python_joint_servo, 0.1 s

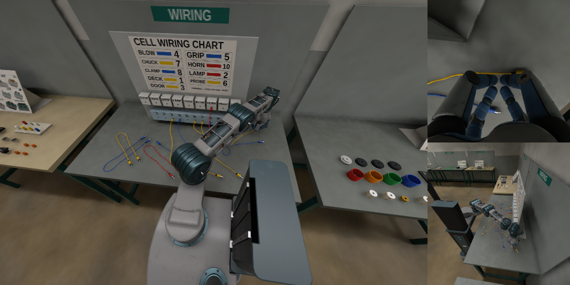R joints 90 40 70 34 -17 74 80, -255 -616 48, 5 -7 -100, -97 23 -6, 14, tips 0 -16 158, 16 0 158, 0 17 158, -17 0 158. Torso joints 591. Base. Head -83 52. Camera -51 87 736, 7 -62 -78, -99 -12 0
arm.servo_j([1.562, 0.699, 1.214, 0.594, -0.297, 1.297, 1.403])
arm.gripper.move(0.014)
arm.move_thumb(0.000, -0.016, 0.158)
arm.move_index(0.016, 0.000, 0.158)
arm.move_middle(0.000, 0.017, 0.158)
arm.move_ring(-0.017, 0.000, 0.158)
torso.move(0.591)
base.move(0.000, 0.000, 0.000)
head.move(-1.450, 0.902)

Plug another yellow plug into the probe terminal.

arm.servo_j([1.566, 0.677, 1.265, 0.564, -0.272, 1.271, 1.396])
arm.gripper.move(0.005)
arm.move_thumb(0.000, -0.012, 0.158)
arm.move_index(0.011, 0.000, 0.158)
arm.move_middle(0.000, 0.012, 0.158)
arm.move_ring(-0.012, 0.000, 0.158)
